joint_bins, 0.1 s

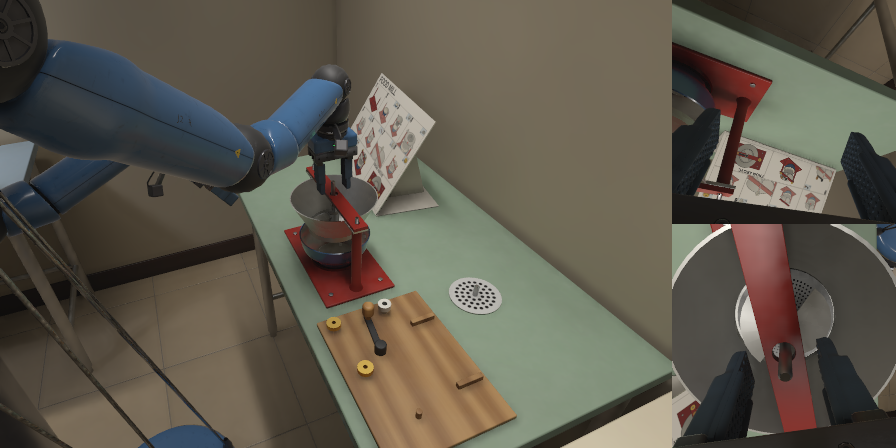R joints -31 44 54 0 -97 -46, 594 94 212, 1 0 -100, -98 22 -1, 50. L joints 14 -25 131 6 -72 -10, 396 270 186, 56 4 -83, -6 100 0, 94. Torso joints 801. Base. Camera 108 -618 721, 46 67 -58, 82 -58 -2

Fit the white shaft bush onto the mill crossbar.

130 125 143 128 117 133 135 128 128 128 128 128 128 255 128 128 128 128
